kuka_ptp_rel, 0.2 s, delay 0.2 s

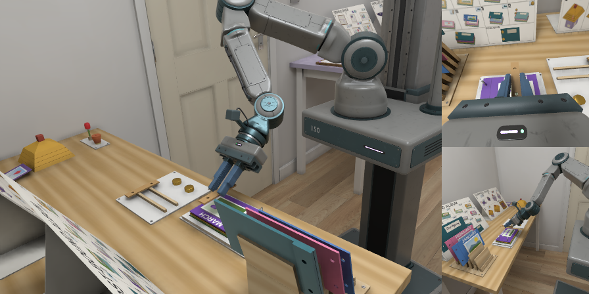R joints -128 -63 -122 136 15 -52 117, 578 26 90, 81 14 -57, 17 -98 0, 19. Torso joints 542. Base. Camera 939 646 515, -47 -78 -41, -83 55 -9

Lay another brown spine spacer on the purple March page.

PTP_REL {A1 -4.42, A2 -2.08, A3 0.22, A4 -0.03, A5 2.24, A6 -4.38, A7 -0.03}
GRIP(0.3)
